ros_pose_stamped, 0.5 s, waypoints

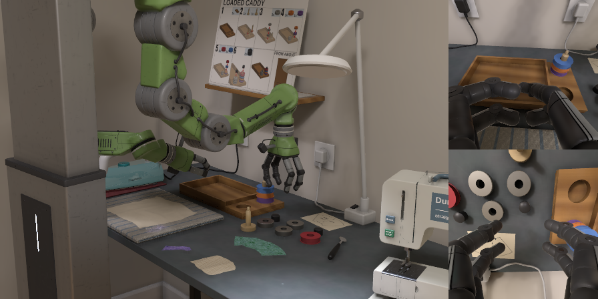R 511 -202 109, 0 0 -100, 14 99 0, 57, tips 19 -36 146, 18 37 146, -18 36 146, -18 -36 146. L 428 39 129, 89 -8 -44, -9 -100 0, 0, tips 0 0 147, 18 -11 108, -18 -11 108, -18 11 108. Base. Camera -906 -1354 665, 69 68 -24, 70 -71 0
right_pose: {position: {x: 0.5110, y: -0.2024, z: 0.1092}, orientation: {x: 0.072, y: 0.997, z: -0.002, w: 0.002}}
right_gripper: {position: 0.0573}
right_thumb: {thumb_x: 0.0189, thumb_y: -0.0362, thumb_z: 0.1463}
right_index: {index_x: 0.0184, index_y: 0.0371, index_z: 0.1464}
right_middle: {middle_x: -0.0184, middle_y: 0.0364, middle_z: 0.1459}
right_ring: {ring_x: -0.0184, ring_y: -0.0359, ring_z: 0.1461}
left_pose: {position: {x: 0.4280, y: 0.0392, z: 0.1290}, orientation: {x: 0.848, y: -0.037, z: 0.529, w: 0.021}}
left_gripper: {position: 0.0000}
left_thumb: {thumb_x: -0.0001, thumb_y: 0.0000, thumb_z: 0.1469}
left_index: {index_x: 0.0184, index_y: -0.0112, index_z: 0.1080}
left_middle: {middle_x: -0.0184, middle_y: -0.0113, middle_z: 0.1082}
left_ring: {ring_x: -0.0184, ring_y: 0.0113, ring_z: 0.1084}
base: {forward: 0.0000, left: 0.0000, turn_left: 0.000}

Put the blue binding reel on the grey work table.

right_pose: {position: {x: 0.5599, y: -0.0981, z: 0.1295}, orientation: {x: 0.071, y: 0.997, z: 0.002, w: 0.002}}
right_thumb: {thumb_x: 0.0189, thumb_y: -0.0364, thumb_z: 0.1463}
right_index: {index_x: 0.0184, index_y: 0.0374, index_z: 0.1463}
right_middle: {middle_x: -0.0184, middle_y: 0.0367, middle_z: 0.1460}
right_ring: {ring_x: -0.0184, ring_y: -0.0363, ring_z: 0.1461}
left_pose: {position: {x: 0.4280, y: 0.0395, z: 0.1290}, orientation: {x: 0.848, y: -0.037, z: 0.529, w: 0.022}}
left_thumb: {thumb_x: -0.0002, thumb_y: 0.0010, thumb_z: 0.1471}
left_index: {index_x: 0.0184, index_y: -0.0111, index_z: 0.1079}
left_middle: {middle_x: -0.0184, middle_y: -0.0115, middle_z: 0.1085}
left_ring: {ring_x: -0.0184, ring_y: 0.0116, ring_z: 0.1085}
base: {forward: -0.0001, left: -0.0001, turn_left: 0.000}
